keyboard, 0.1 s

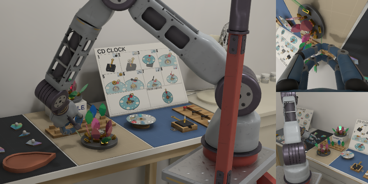R -212 608 1496, 13 68 72, -69 58 -43, 0, tips 18 -6 146, 18 5 146, -18 4 146, -18 -7 146. Base. Camera 1516, 1 30 95, 100 -4 0

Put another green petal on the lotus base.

> d2 f1 s3 i1 q2 l2
